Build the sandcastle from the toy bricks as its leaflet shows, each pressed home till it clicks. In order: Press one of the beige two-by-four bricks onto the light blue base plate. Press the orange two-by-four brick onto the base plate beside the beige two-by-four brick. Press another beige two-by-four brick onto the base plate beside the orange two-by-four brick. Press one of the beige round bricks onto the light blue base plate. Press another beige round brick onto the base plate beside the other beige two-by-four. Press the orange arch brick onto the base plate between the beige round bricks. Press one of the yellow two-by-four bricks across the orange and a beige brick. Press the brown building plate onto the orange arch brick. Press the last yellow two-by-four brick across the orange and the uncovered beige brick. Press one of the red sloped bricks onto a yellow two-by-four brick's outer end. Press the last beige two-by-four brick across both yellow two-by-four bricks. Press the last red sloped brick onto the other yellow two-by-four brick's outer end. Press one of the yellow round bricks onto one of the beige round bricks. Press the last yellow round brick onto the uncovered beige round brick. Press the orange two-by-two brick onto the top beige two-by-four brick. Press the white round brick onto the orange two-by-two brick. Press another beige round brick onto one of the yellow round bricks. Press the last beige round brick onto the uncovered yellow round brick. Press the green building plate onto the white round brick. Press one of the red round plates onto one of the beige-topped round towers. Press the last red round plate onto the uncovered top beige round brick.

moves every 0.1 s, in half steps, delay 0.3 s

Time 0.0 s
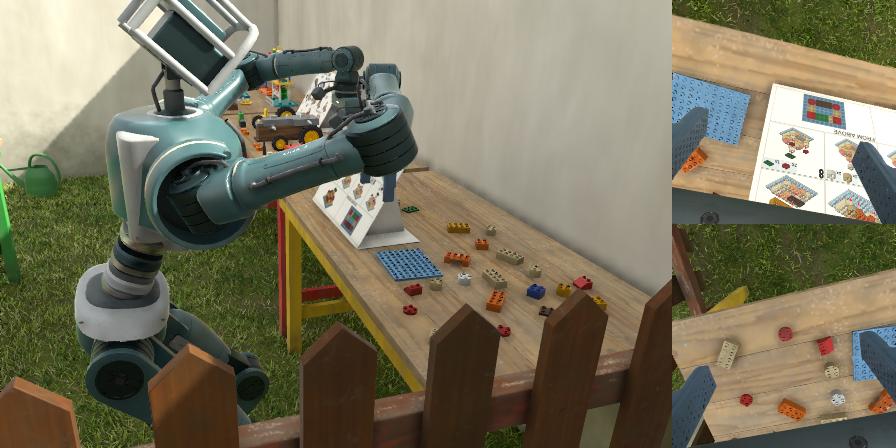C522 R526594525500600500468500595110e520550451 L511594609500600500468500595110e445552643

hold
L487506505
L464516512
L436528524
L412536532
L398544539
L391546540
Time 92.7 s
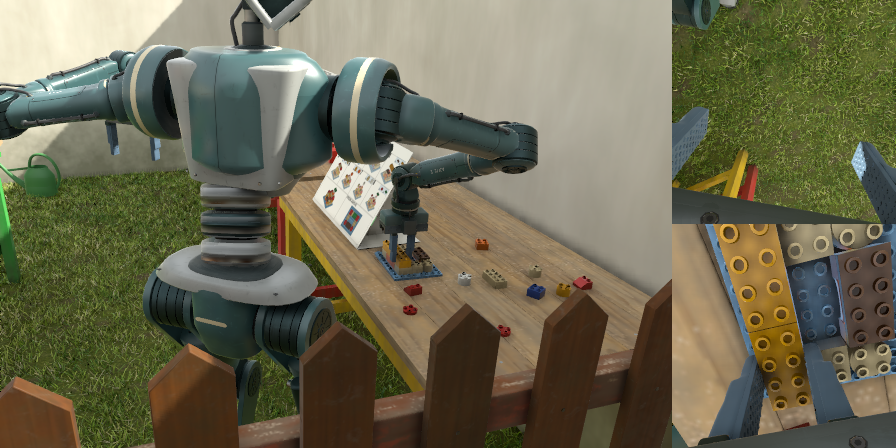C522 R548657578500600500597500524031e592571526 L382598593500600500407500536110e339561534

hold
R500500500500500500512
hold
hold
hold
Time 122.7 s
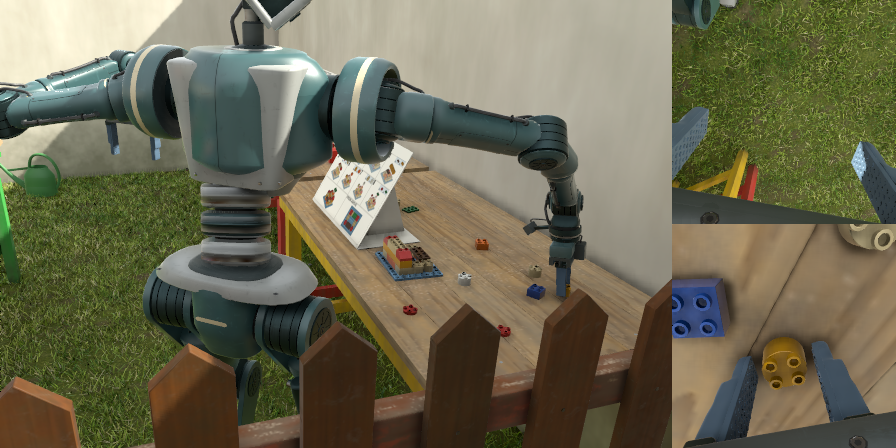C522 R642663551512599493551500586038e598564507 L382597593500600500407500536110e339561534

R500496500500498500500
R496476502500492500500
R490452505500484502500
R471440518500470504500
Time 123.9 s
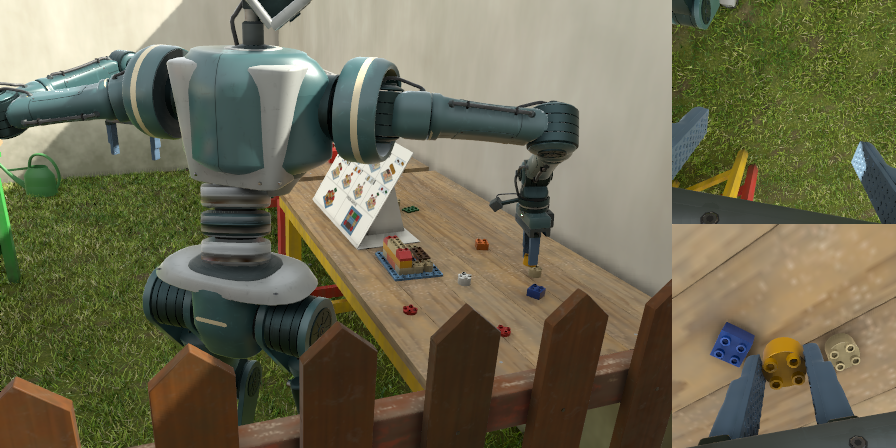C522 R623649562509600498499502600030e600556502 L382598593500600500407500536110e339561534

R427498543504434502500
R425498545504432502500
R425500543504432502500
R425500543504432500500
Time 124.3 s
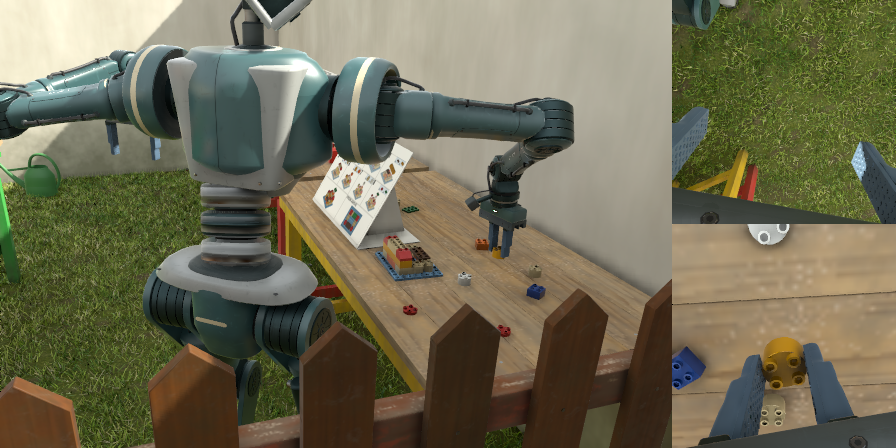C522 R607649572505600502452501588030e599556507 L382598593500600500407500536110e339561534

R425498545506434500500
R423498547506436500500
R421498547506436498500e487502549
R416498548506438498500e482498559
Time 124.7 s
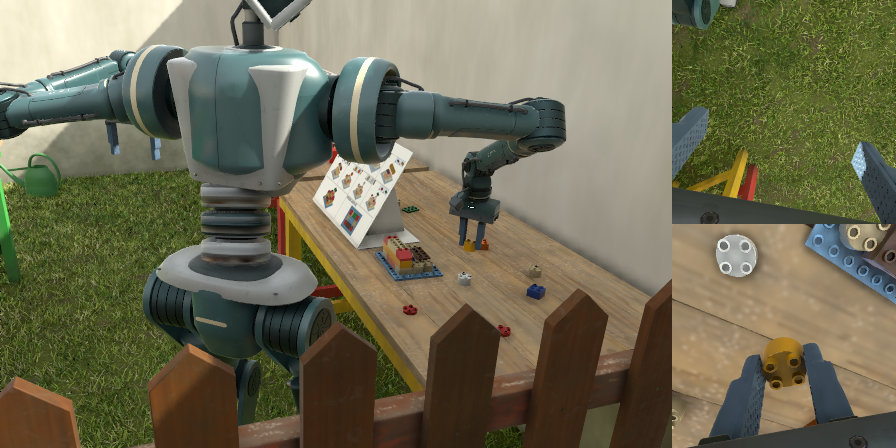C522 R592649582502600506416499554030e598557513 L382597593500600500407500536110e339561534

R416500550506442498500
R423506545506450498500
R433514540506460498500
R452522527504472498500
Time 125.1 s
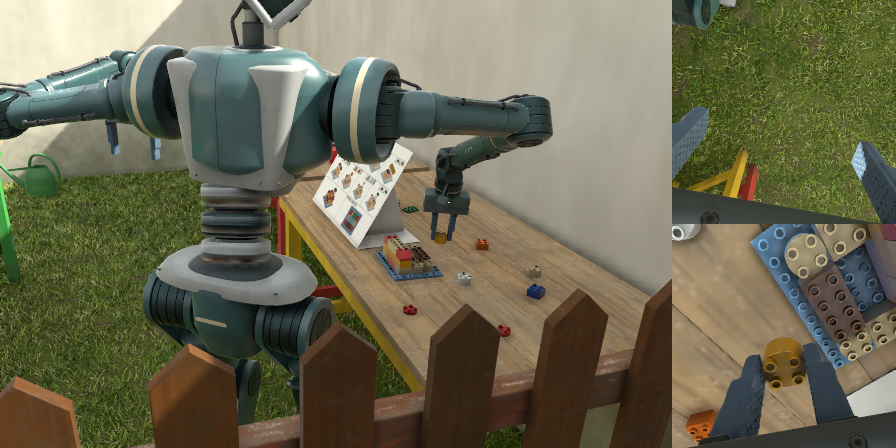C522 R575648592499599511400498509030e595557524 L382597593500600500407500536110e339561534

R473526516502482498500
R489518507
R496508502500498500500
R500500500
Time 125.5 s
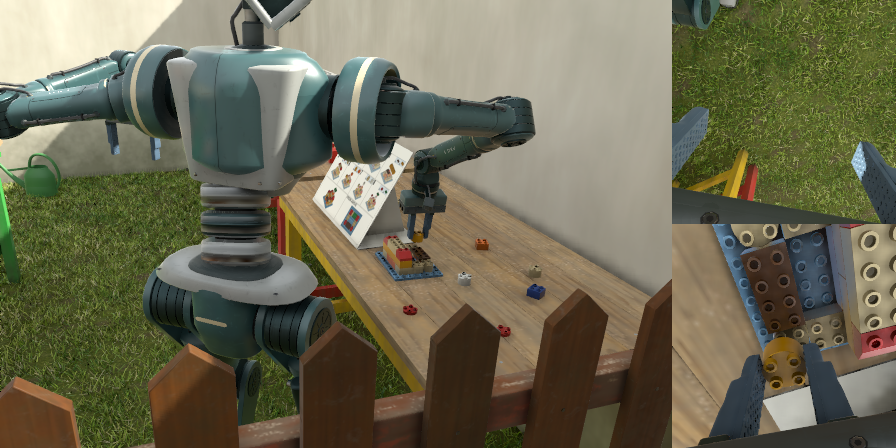C522 R560652601497599513403500478030e591560534 L382598593500600500407500536110e339561534

hold
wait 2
R498504502
R496508502
R496510502
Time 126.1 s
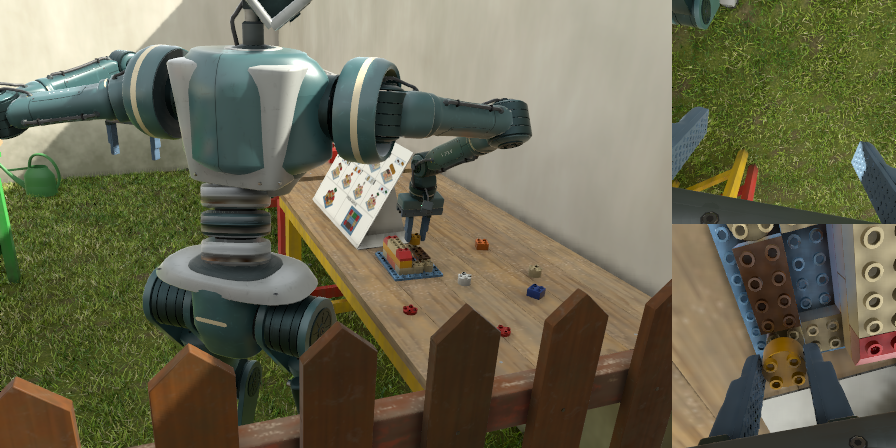C522 R559653601497599513403500476030e590561535 L382598593500600500407500536110e339561534

R500510500
hold
R500504496
R500502498
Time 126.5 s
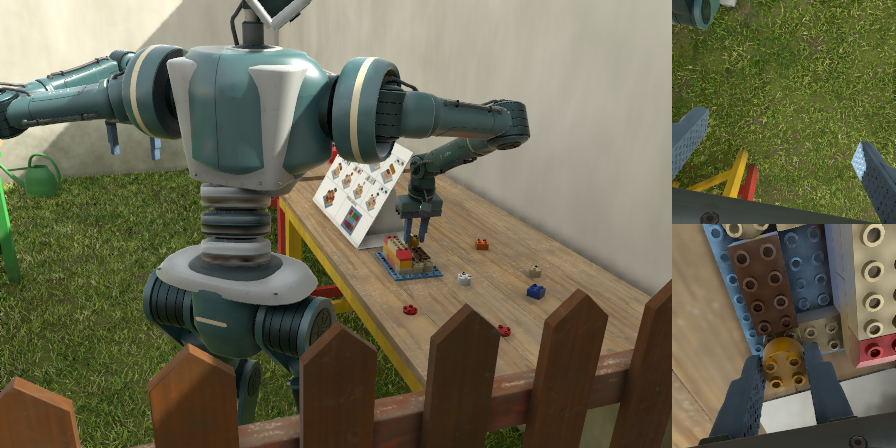C522 R559655602497599513403500476030e589562536 L382598593500600500407500536110e339561534

R500506498
R500510500
R500514498
R500518498
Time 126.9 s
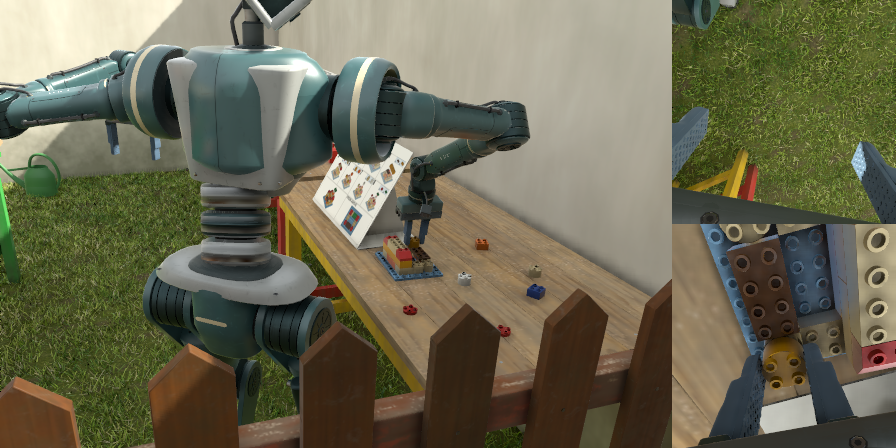C522 R559656601497599513403500476030e589562536 L382598593500600500407500536110e339561534

R500522498
R500520496
R500518496
R500510498
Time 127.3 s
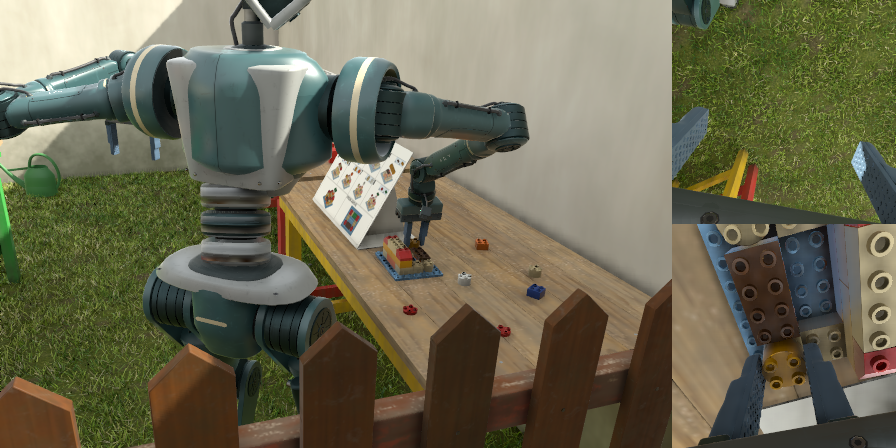C522 R559657601497599514403500476030e589563536 L382597592500600500407500536110e339561534

R500504498
R500502498
hold
hold
R500502500500500500513
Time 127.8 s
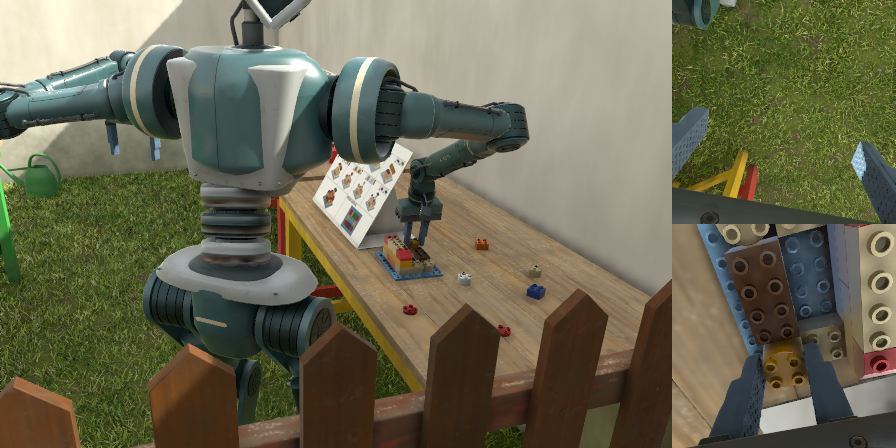C522 R559657601497599514403500476030e589563536 L382598592500600500407500536110e339561534

hold
hold
hold
R500482500
R500454500
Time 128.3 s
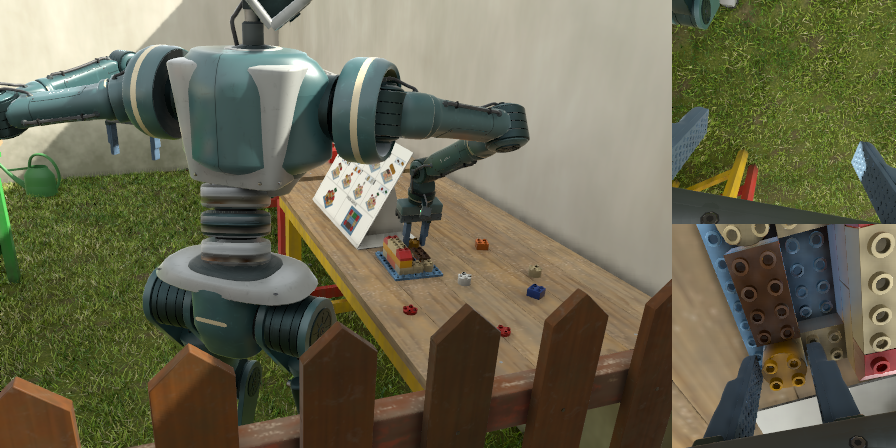C522 R559657601497599514403500476040e589563536 L382597593500600500407500536110e339561534

R502432496500502500513
R505428484498506500500
R515448463496514502500
R527484434496520504500
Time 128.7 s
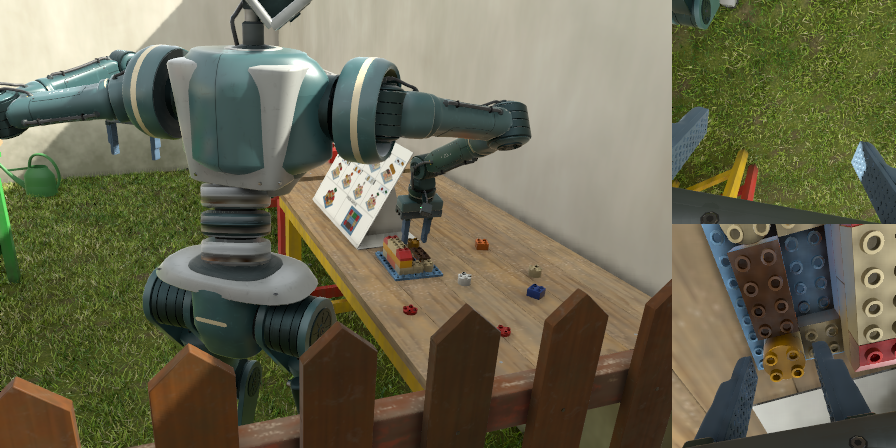C522 R559653601497599514403500476043e590561535 L382597593500600500407500536110e339561534

R544510411496526504500e529492422
R559518400496532504500
R569516397496540504500
R573514397494544504500
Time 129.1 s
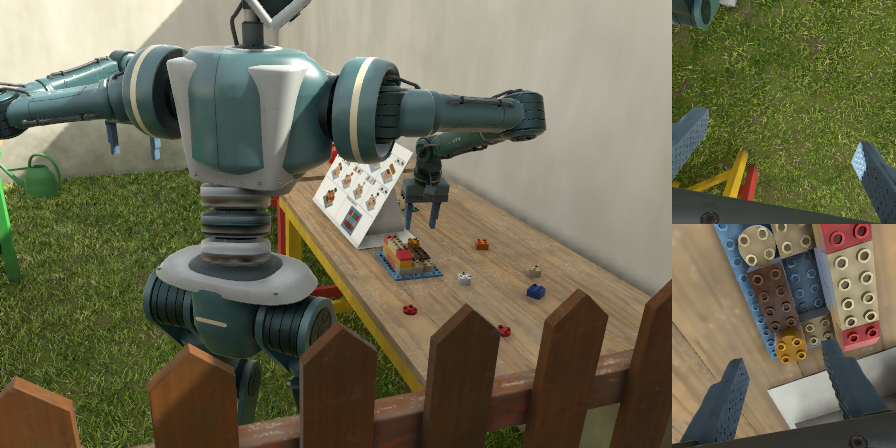C522 R562642593497599513401499484056e595556526 L382598593500600500407500536110e339561534

R575512401494544504500
R575510405494546504500
R575510405494548504500
R575508405494548502500
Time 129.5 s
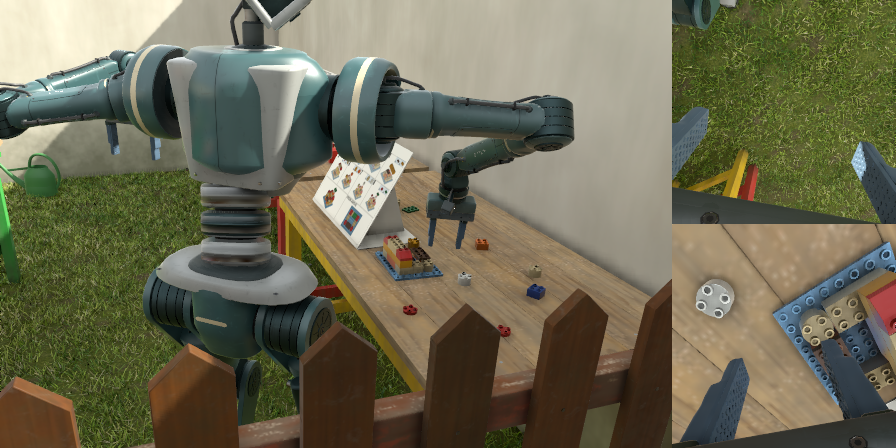C522 R576646572498599510401496512056e600555504 L382597593500600500407500536110e339561534

R577508405494548502500
R577508407494548502500
R579508405494548502500
R579510405494546500500
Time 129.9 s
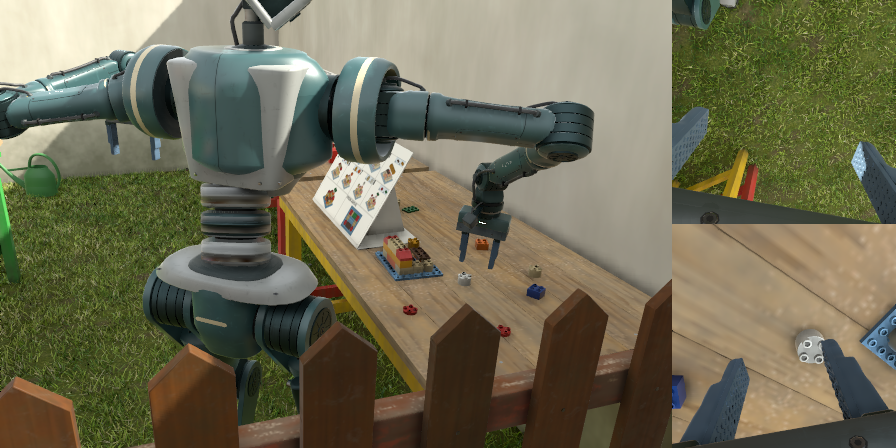C522 R591648551498600507411495545056e599553484 L382598593500600500407500536110e339561534

R579510405496544500500e478494446
R581512401496544500500e477498452
R581514401496540500500e481500463
R579518403496536500500e488500477 Le502502502
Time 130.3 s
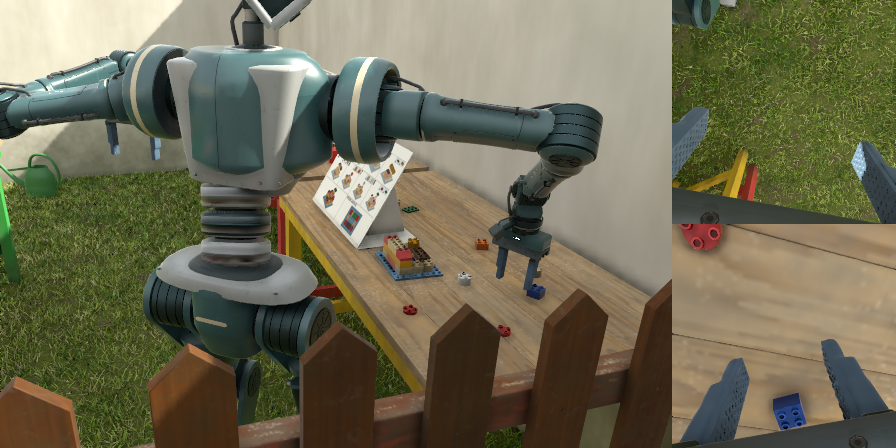C522 R607649531499600504431497573056e594551469 L382597593500600500407500536110e339561534

R568526414496530500500e494502494
R557534432496522498500e505502510
R537542456498514498500e514502527
R517546479e521502538
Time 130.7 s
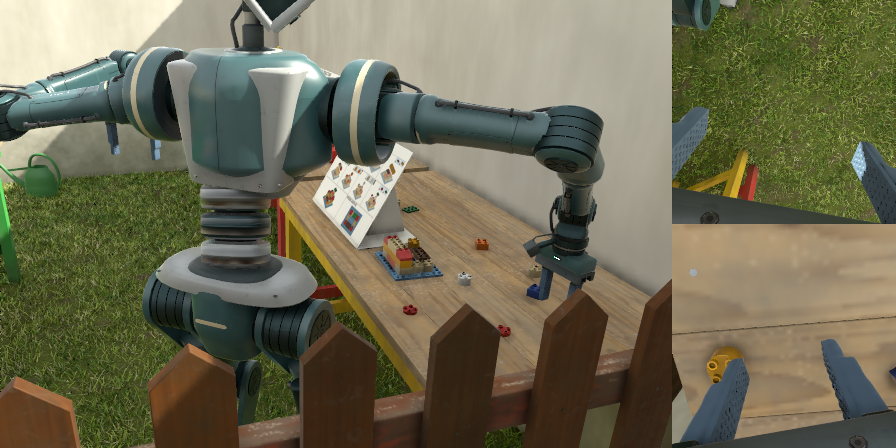C522 R624652510499600501456498590056e590551461 L382597593500600500407500536110e339562534

R502538496
hold
R500504502
R500500500498500500500
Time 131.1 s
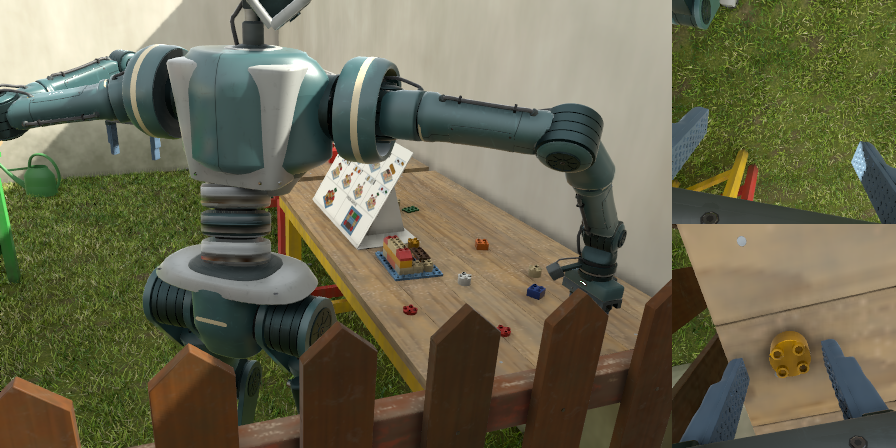C522 R632660500500600500467500594056e593551466 L382597593500600500407500536110e339561534

hold
hold
R500500506
R499502510500498500460
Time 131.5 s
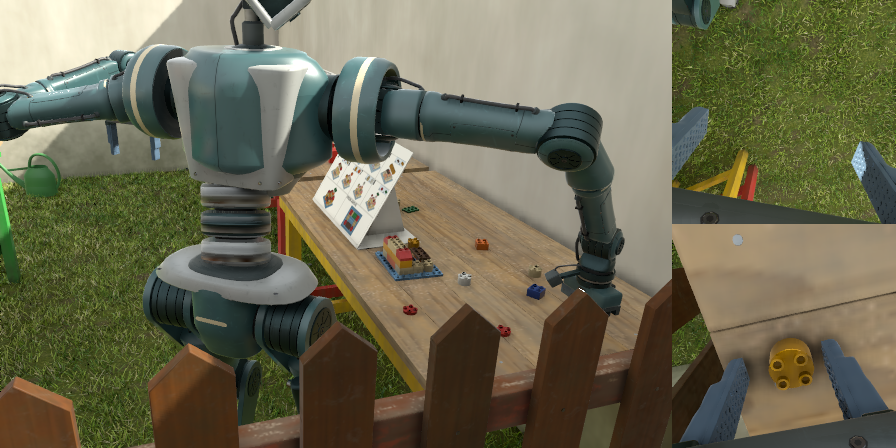C522 R632663500500600500466500594056e594552468 L382598592500600500407500536110e339561534

R499502508500498500460
R500500502500500500460
R500500500502500500460
R500500500502500500462
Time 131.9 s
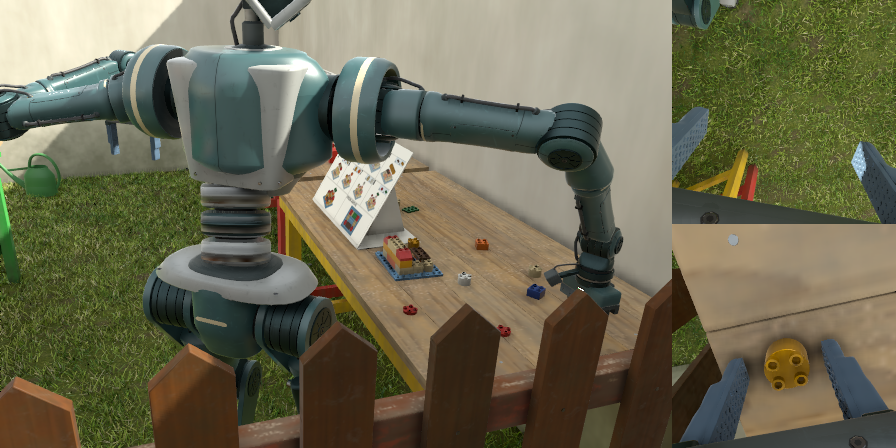C522 R632663501500600500466501594056e594552469 L382598593500600500407500536110e339561534

R500500500500500500500
R498498502
R491482509500504500500
R483464521500512500500
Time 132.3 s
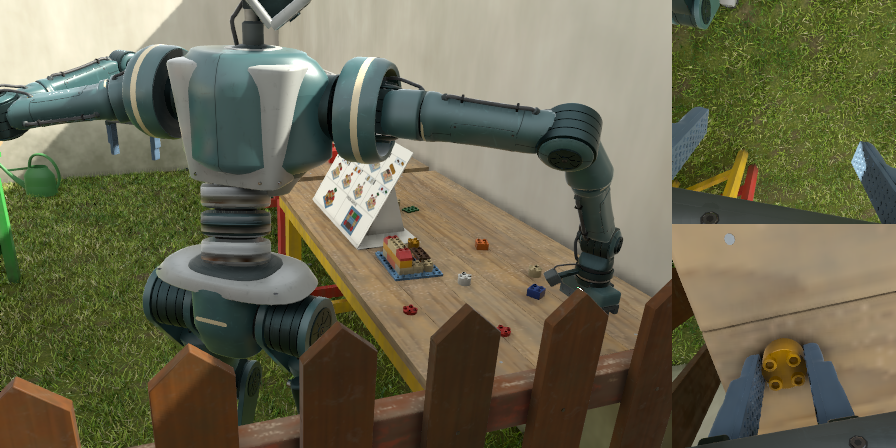C522 R632663501500600500466500594030e594552469 L382598593500600500407500536110e339561534

R463458542500522500500
R443464564500532502500
R433474576500540502500
R428482579500546502500
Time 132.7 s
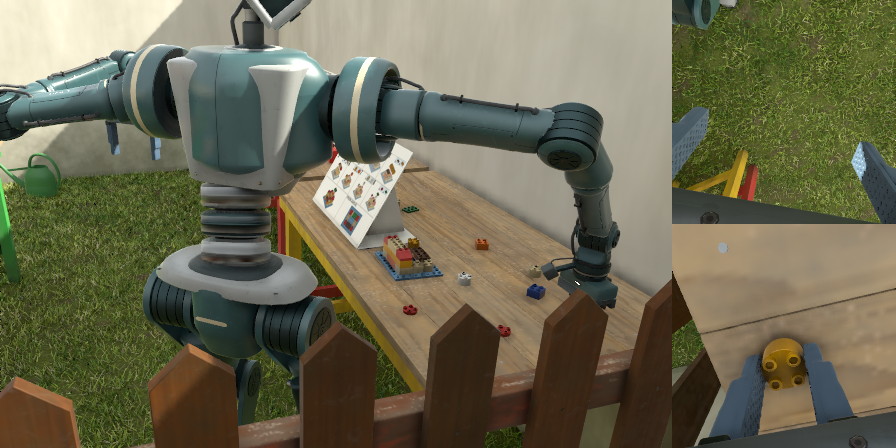C522 R630659503500600500469500595030e593551466 L382597593500600500407500536110e339561534

R428486579500552502500
R431488577500554502500
R433492576500556502500
R433494574500556502500
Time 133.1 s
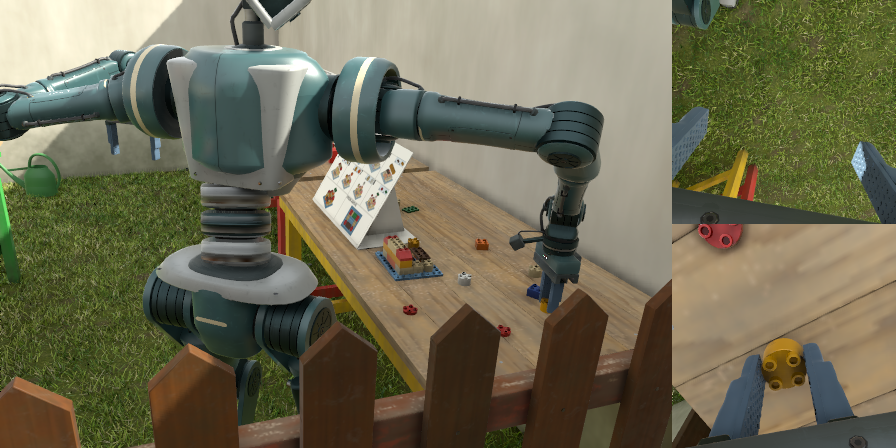C522 R619654516500600500492500600030e593550466 L382598593500600500407500536110e339561534

R433494574500556502500
R433492574500558500500
R435494574500558500500
R433494574500556502500
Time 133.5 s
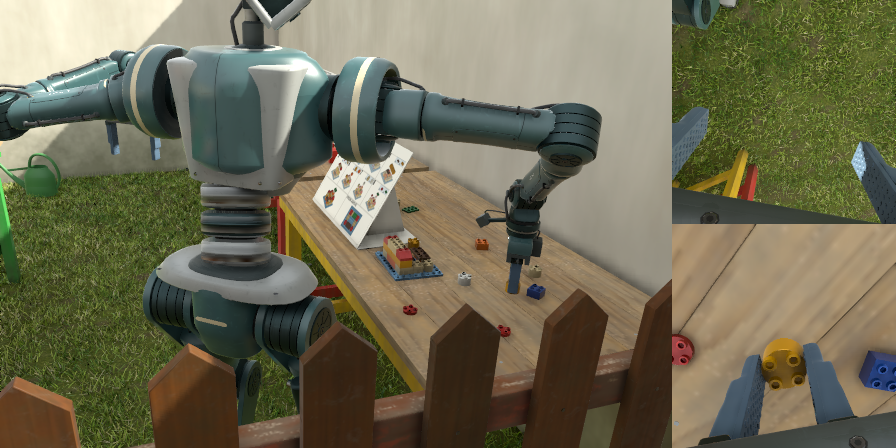C522 R603652534500600500535500594030e596552474 L382598593500600500407500536110e339561534

R433494574500554502500
R433496576500554500500e504514584
R430498579500552500500e500514592
R430498579500548502500e494518592
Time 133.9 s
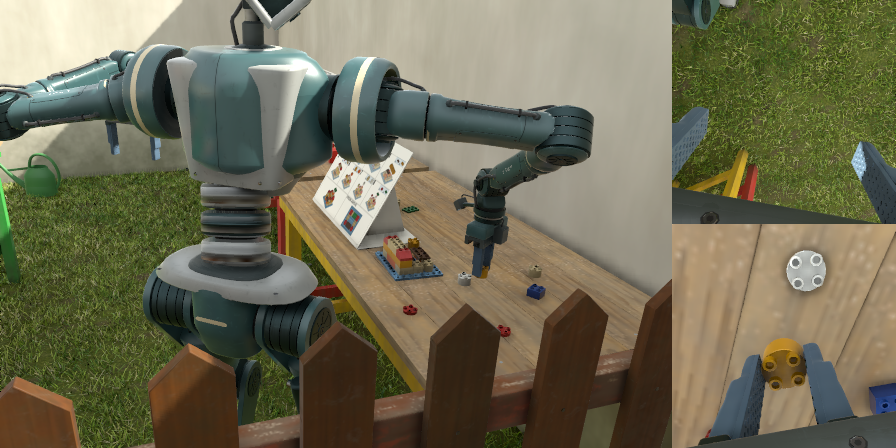C522 R589650550500600500569500572030e599556487 L382597593500600500407500536110e339561534

R437502572500540502500e488520585
R446508562500532500500
R459514545500522500500
R474518528500514500500
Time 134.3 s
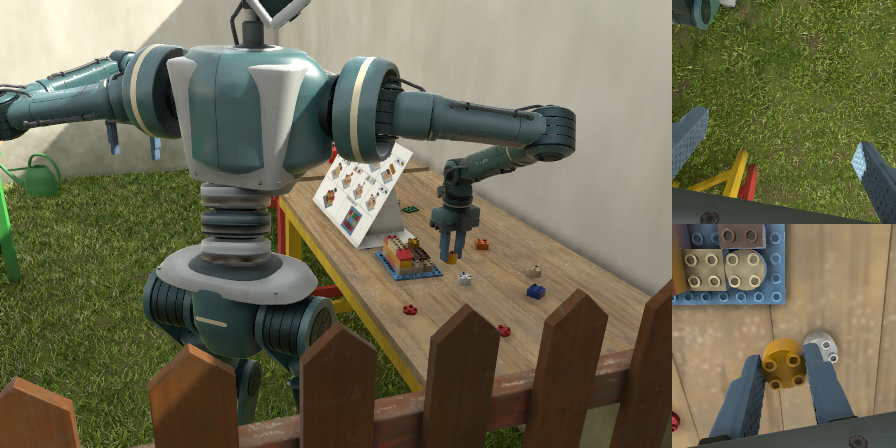C522 R576650565500600500589500546030e599559506 L382598593500600500407500536110e339561534

R487514515
hold
R500500500
hold
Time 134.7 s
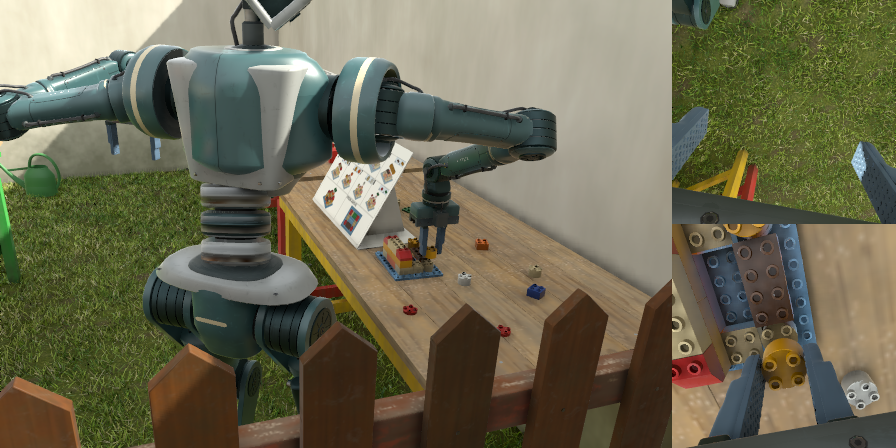C522 R566652577500600500597500526030e596563518 L382598593500600500407500536110e339562534

hold
hold
R500504500
R502508500
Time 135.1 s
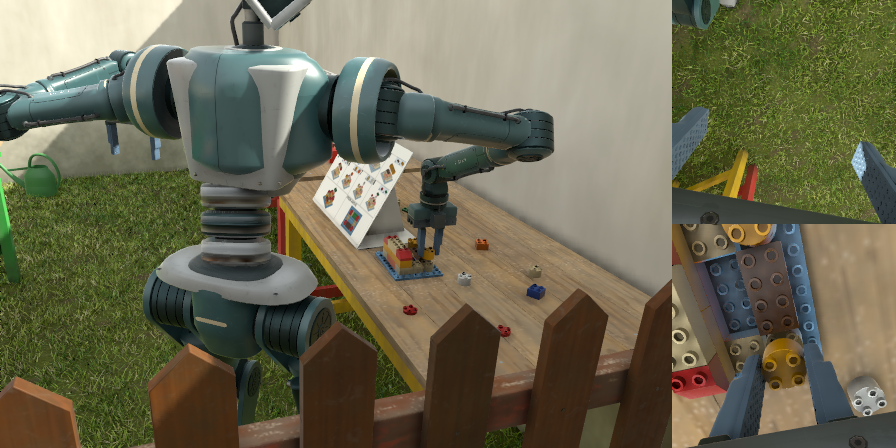C522 R565653578500600500597500525030e596563519 L382598593500600500407500536110e339562534

R500512498
R500512500
R500510502
hold
R500502500
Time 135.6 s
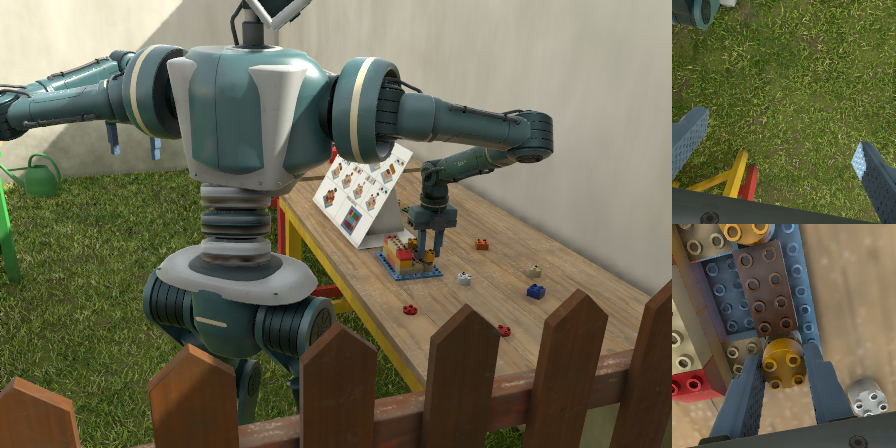C522 R565655578500600500597500525030e596564519 L382598593500600500407500536110e339562534

R500504500
R498510500
R498514500
R498516498
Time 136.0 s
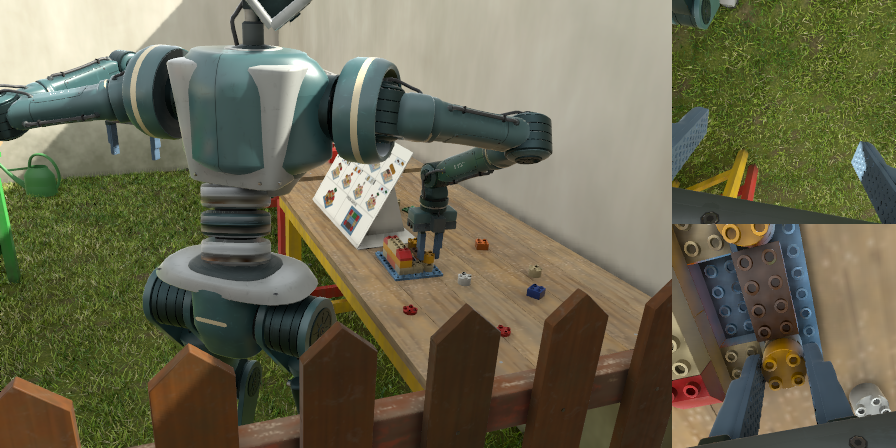C522 R565656578500600500597500525030e596564520 L382598593500600500407500536110e339562534

R498520498
R498518498
R498516498
R500508498
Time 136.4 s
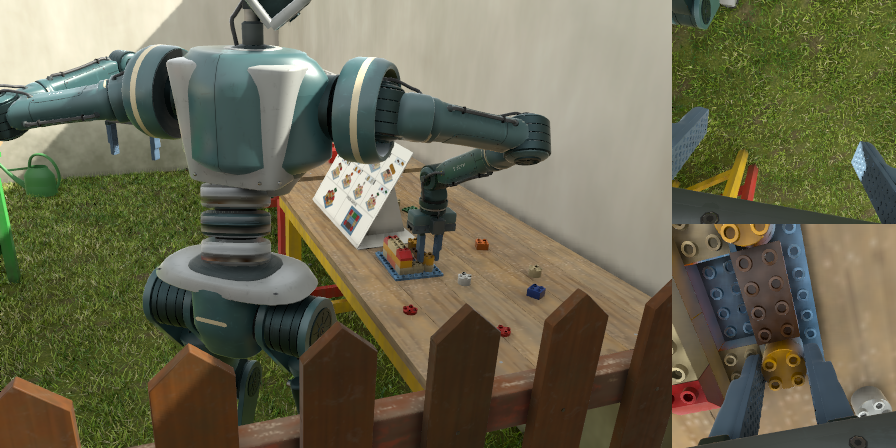C522 R565657578500600500597500525030e595565520 L382598592500600500407500536110e339561534

R500502500
R500500500
hold
hold
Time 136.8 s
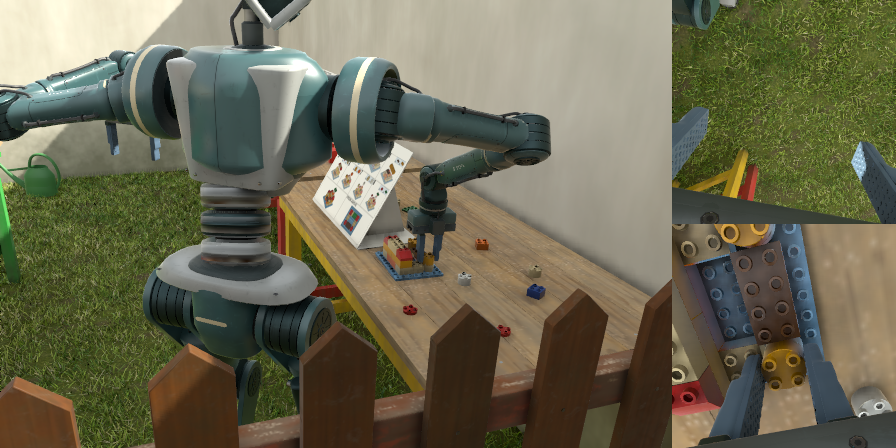C522 R565657578500600500597499525030e595565520 L382598592500600500407500536110e339562534

R500500500500500500513
hold
hold
hold
R500496500
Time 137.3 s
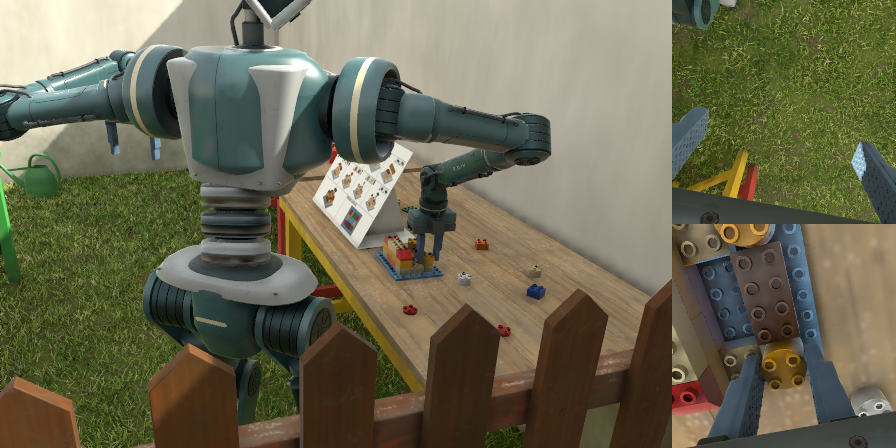C522 R565657578500600500597500525036e595565520 L382597593500600500407500536110e339562534

R500472500
R502448502500500500513
R507438509502502500500
R517444517504504500500
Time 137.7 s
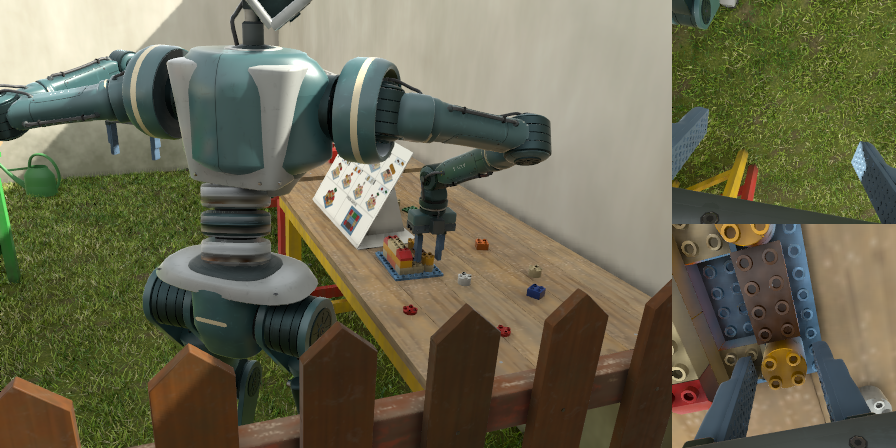C522 R565656578500600500597500525043e595565520 L382597593500600500407500536110e339562534

R542464537508508501500e504482494
R566486561514512501500e500492506
R583506578520516499500e497500510
R590516586524518500500
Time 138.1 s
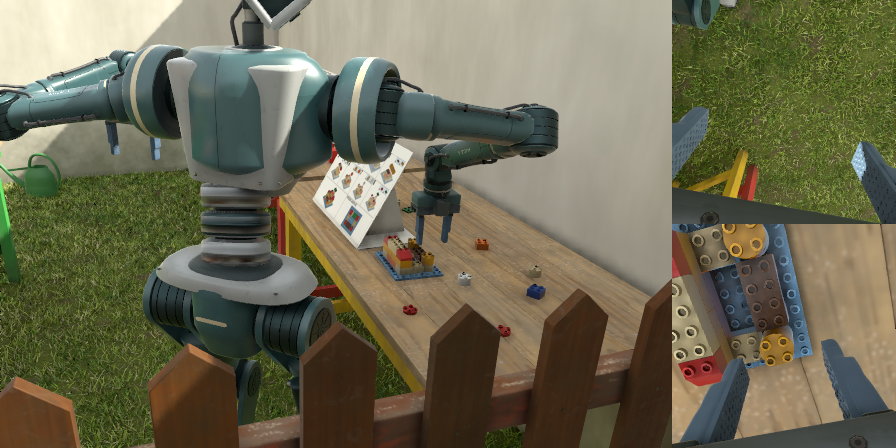C522 R568644581500600502597499523056e597561517 L382597593500600500407500536110e339562534

R592524587526520502500
R590528584528520504500
R589532582526518502500
R585536578524516502500
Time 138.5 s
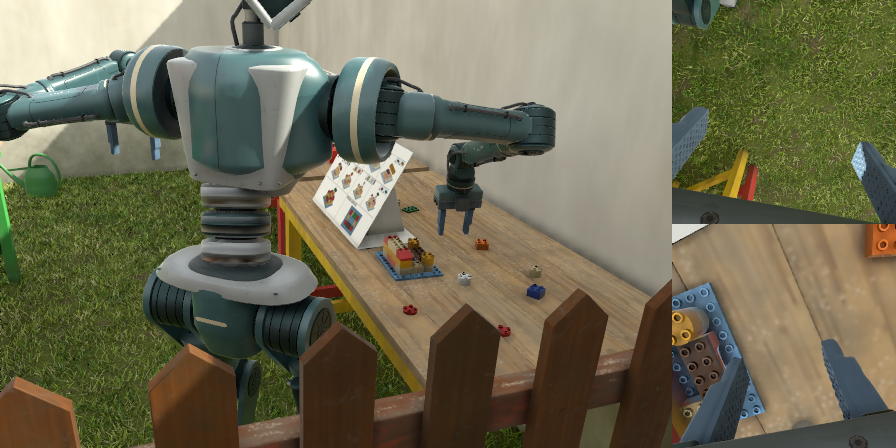C522 R585646597501599517599497511056e596560519 L382597593500600500407500536110e339562534

R568540565518514501500
R551546548512510501500
R526548526508504501500
R508544507
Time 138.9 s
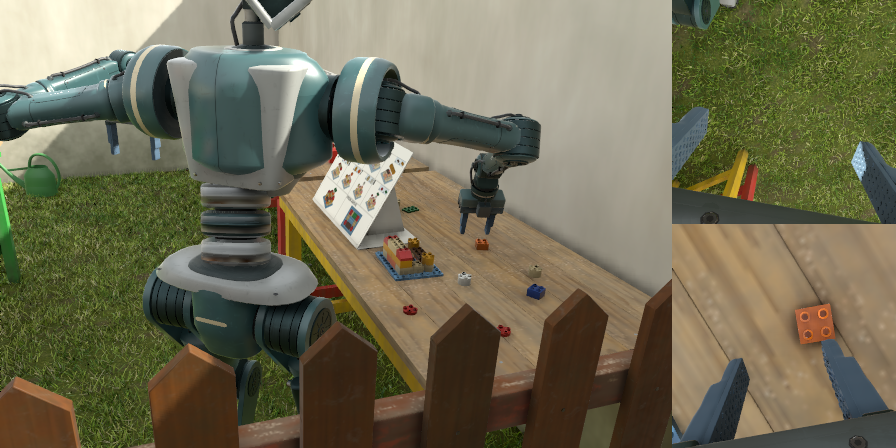C522 R603652613501594533600499498056e593567526 L382597593500600500407500536110e339562534

R500528500
hold
hold
hold
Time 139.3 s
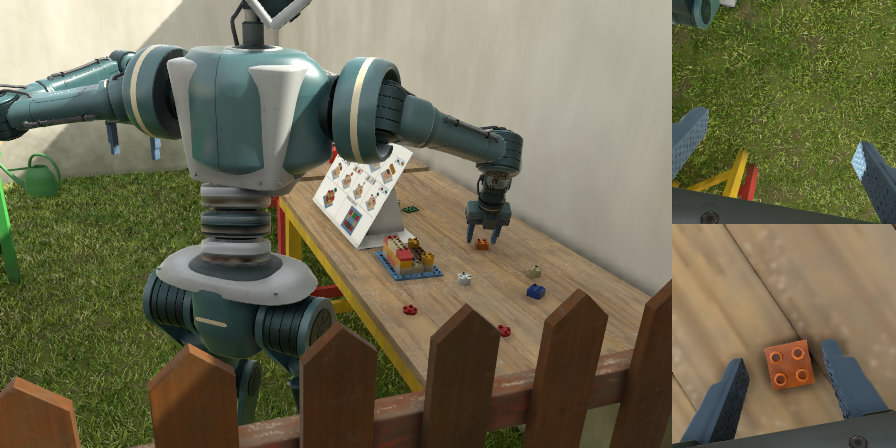C522 R608661617502593537600500495056e587575533 L382597593500600500407500536110e339562534

R502502496500502500500
R505504492500502500460
R504504494500502500460
R502500498500500500460
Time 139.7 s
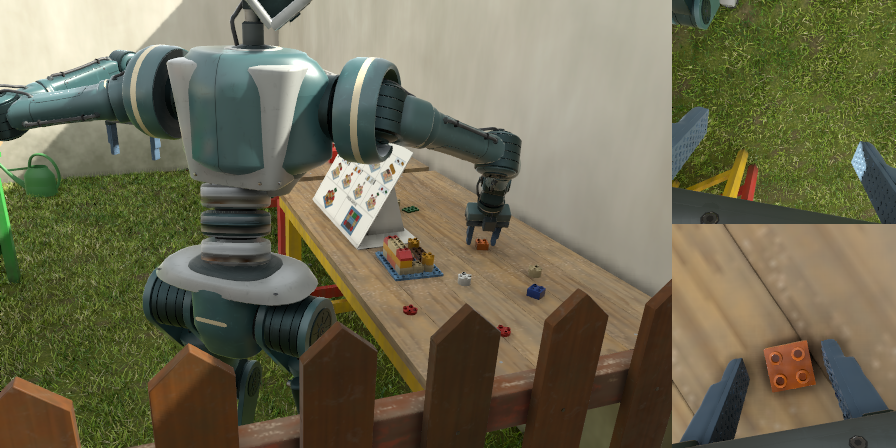C522 R608662617502593537600500495056e586576534 L382598593500600500407500536110e339562534

R500500500500500500460
R500500500500500500461
hold
R498496500
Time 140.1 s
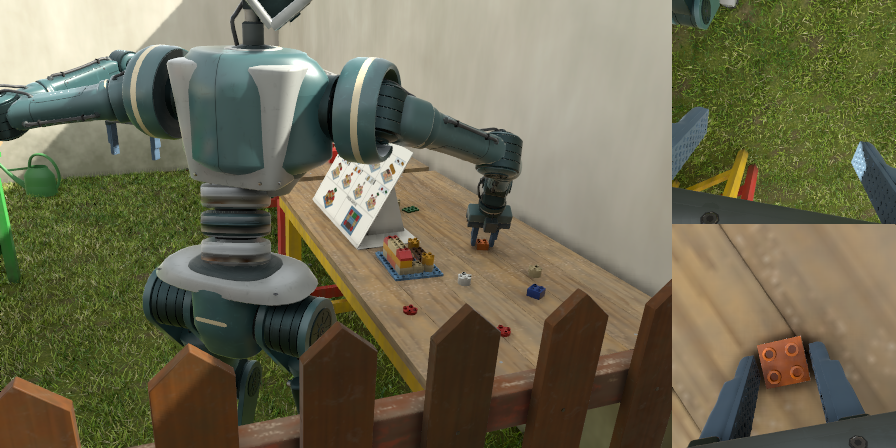C522 R609662616502593537600500494039e587576533 L382597593500600500407500536110e339562534

R490478495500498500500
R479456489500496500500
R448446472498492502500
R415446456498488502500
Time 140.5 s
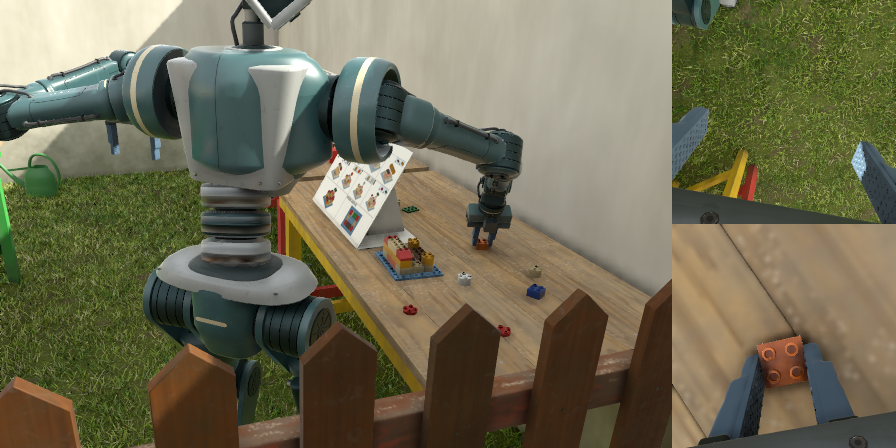C522 R608662616502593537600500494031e587576533 L382598593500600500407500536110e339562534

R394454445500486502500
R386462442500484502500e524464449
R382468440498480502500
R380472440498480502500
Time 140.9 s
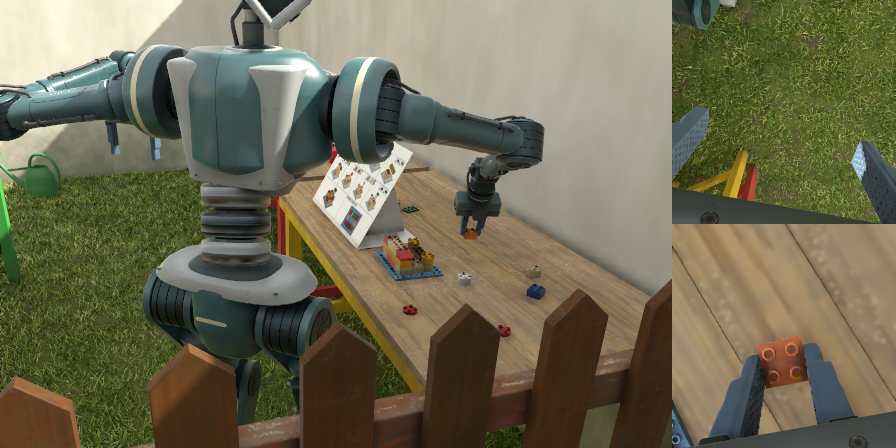C522 R598652611500593537600500499030e593568524 L382598593500600500407500536110e339562534

R382476440500480502500
R384480440500482500500
R394486443500484500500
R409494454500488502500e498506504
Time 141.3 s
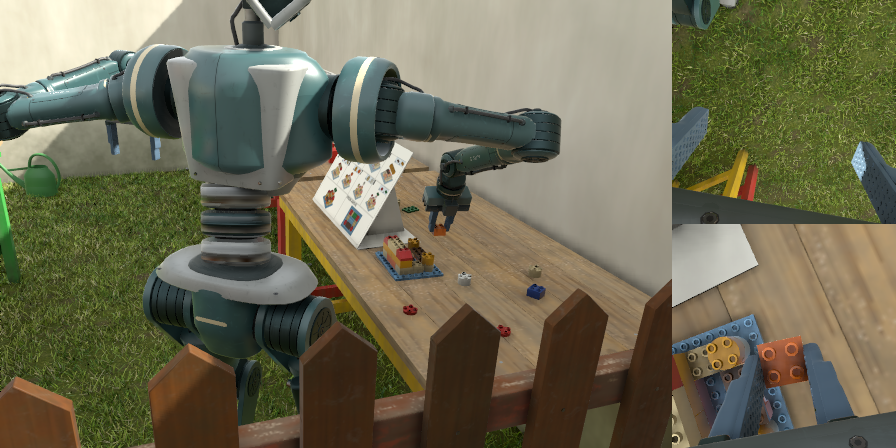C522 R571644598495593537599500514030e597562514 L382598593500600500407500536110e339561534

R434508467500492502500e497506510
R457516479
R481514489
hold
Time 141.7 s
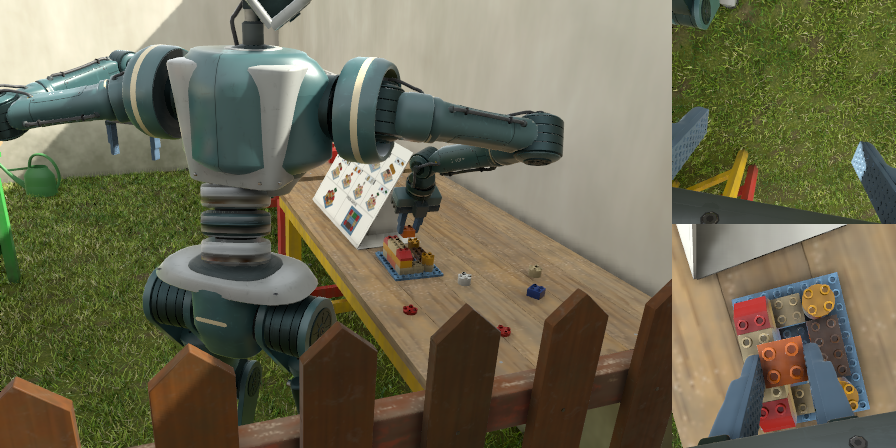C522 R551642587491593536597500524030e598563512 L382598592500600500407500536110e339561534

R500500500
hold
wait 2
R500502502
R500502504
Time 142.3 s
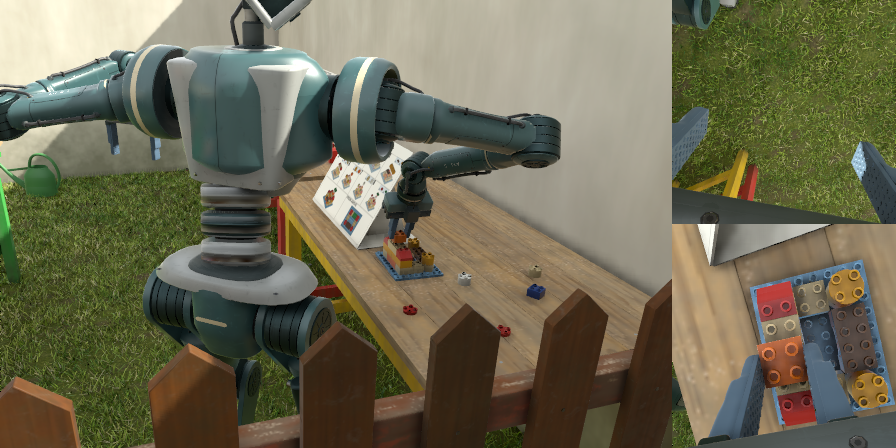C522 R547644585491593536597500525030e597564513 L382598593500600500407500536110e339562534

hold
R500504502
hold
R500506500
R500506500
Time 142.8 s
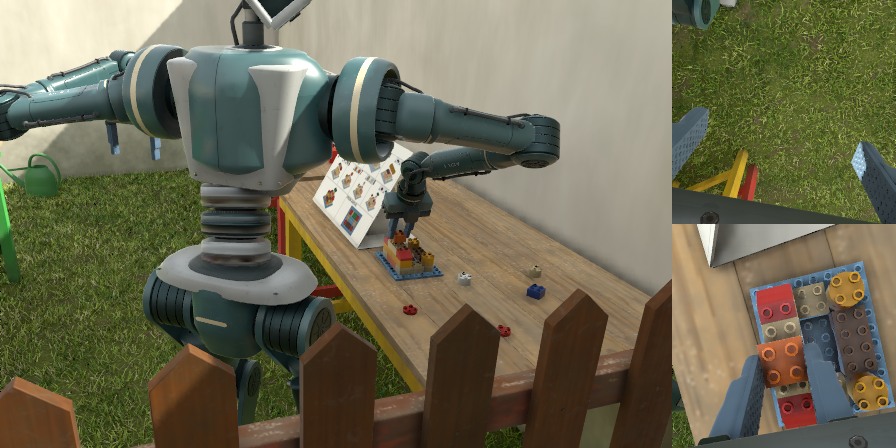C522 R547644586491593536597500525030e597564513 L382598593500600500407500536110e339562534

R500506500
R500508498
R500514498
R498518498
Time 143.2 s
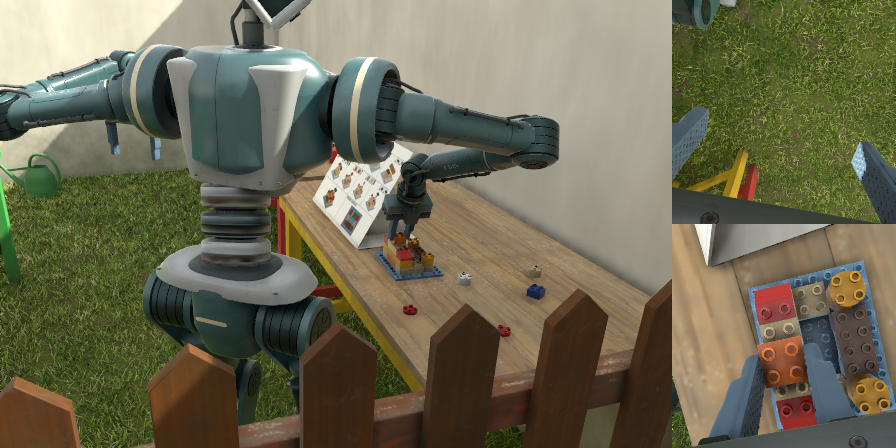C522 R547645586491593536597500525030e597565514 L382597593500600500407500536110e339562534

R498522498
R498520498
R498518496
R500510498
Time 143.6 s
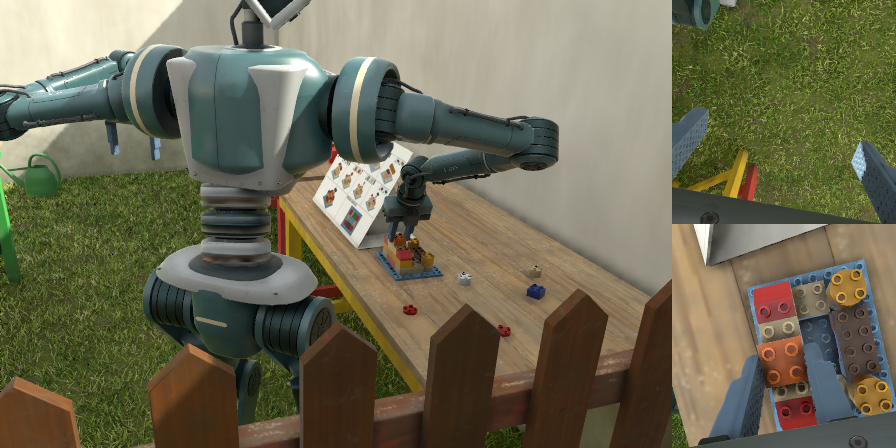C522 R547647586491592537597500525031e597566514 L382597592500600500407500536110e339561534

R500502498
hold
R500500500
hold
